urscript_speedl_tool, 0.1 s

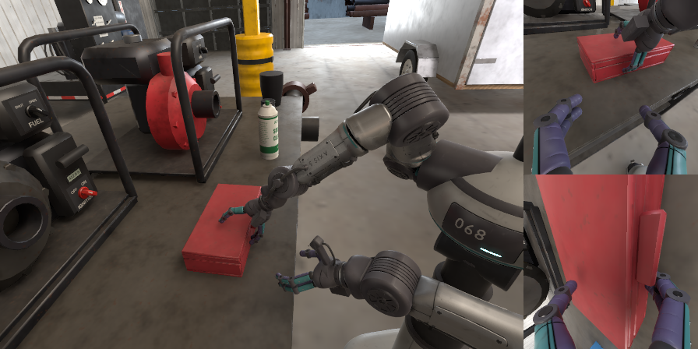R -72 421 434, -64 77 8, 76 64 -10, 71, tips 0 -41 96, 8 41 97, -8 41 97. L 37 402 316, -68 48 55, 63 0 77, 60, tips 0 36 96, 8 -35 97, -8 -35 97. Camera 473, -3 54 84, 100 5 0

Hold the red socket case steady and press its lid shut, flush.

speedl(in_tool([-0.002, 0.035, -0.088, 0.00, 0.00, 0.00]), a=5) # right
rq_move(48) # right
set_thumb([0.000, 0.000, 0.000]) # right
set_index([0.000, 0.000, 0.000]) # right
set_middle([0.000, 0.020, -0.006]) # right
speedl(in_tool([-0.002, 0.000, -0.004, 0.00, 0.00, 0.00]), a=5) # left
rq_move(71) # left
set_thumb([0.000, 0.000, 0.000]) # left
set_index([0.000, 0.000, 0.000]) # left
set_middle([0.000, 0.000, 0.000]) # left
